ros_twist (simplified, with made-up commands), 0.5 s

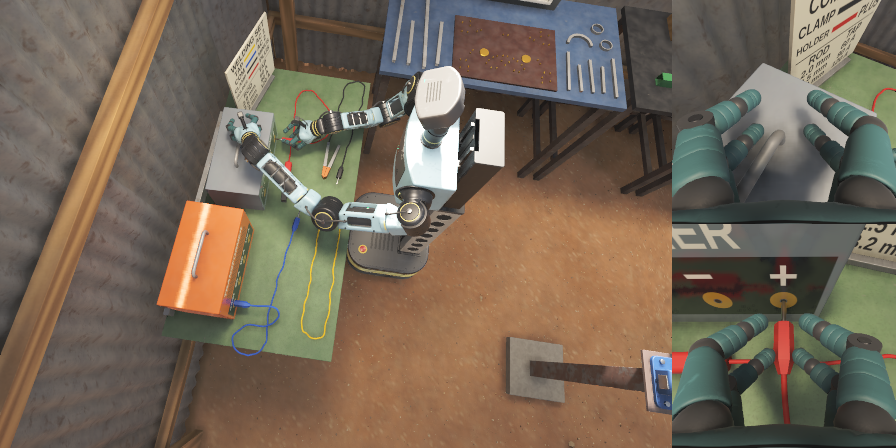R 536 -114 878, 77 3 -63, 4 -100 0, 26, tips 19 -21 131, 19 21 131, -19 15 130, -19 -16 130. L 687 -69 1008, 45 -72 -53, -85 -53 0, 40, tips 19 28 131, 19 -28 131, -19 -28 131, -19 28 131. Base. Camera 306 642 2204, 0 -31 -95, -99 -14 5

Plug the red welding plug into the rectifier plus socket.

right_twist: {linear: {x: 0.018, y: 0.001, z: 0.001}, angular: {x: 0.00, y: 0.00, z: 0.00}}
right_gripper: {position: 0.026}
right_thumb: {thumb_x: 0.000, thumb_y: 0.000, thumb_z: 0.000}
right_index: {index_x: 0.000, index_y: 0.000, index_z: 0.000}
right_middle: {middle_x: 0.000, middle_y: 0.000, middle_z: 0.000}
right_ring: {ring_x: 0.000, ring_y: 0.000, ring_z: 0.000}
left_twist: {linear: {x: 0.000, y: 0.000, z: 0.000}, angular: {x: 0.00, y: 0.00, z: 0.00}}
left_gripper: {position: 0.040}
left_thumb: {thumb_x: 0.000, thumb_y: 0.000, thumb_z: 0.000}
left_index: {index_x: 0.000, index_y: 0.000, index_z: 0.000}
left_middle: {middle_x: 0.000, middle_y: 0.000, middle_z: 0.000}
left_ring: {ring_x: 0.000, ring_y: 0.000, ring_z: 0.000}
cmd_vel: {linear: {x: 0.000, y: 0.000}, angular: {z: 0.000}}
